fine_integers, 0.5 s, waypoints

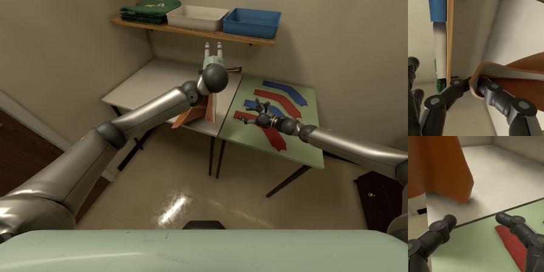R 696 -226 898, 67 68 -29, 73 -68 8, 50, tips 0 -35 145, 23 102 130, 0 33 146, -23 102 129. L 722 -39 1142, 95 -3 -32, -32 -1 -95, 0, tips 0 10 146, 23 -78 145, 0 -6 148, -23 -78 145. Base. Head 0 53. Camera 130 -2 1439, 60 0 -80, 0 -100 0
69643,-22619,89796,-20260,-9519,-15586,5020,0,-3468,14483,2303,10228,12953,0,3322,14650,-2303,10242,12897,72215,-3943,114243,-14455,14580,-10672,0,0,1041,14566,2303,-7774,14538,0,-634,14764,-2303,-7770,14486,0,0,0,-5,9181

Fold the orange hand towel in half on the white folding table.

69780,-22544,89690,-19906,-9515,-15599,4945,0,-3531,14471,2303,10171,12906,0,3264,14643,-2303,10286,12974,72742,-4201,116838,-14366,14503,-10733,16,0,-2381,12214,2303,-7765,14545,0,4146,10607,-2303,-7826,14502,-2,-8,1,-31,9182
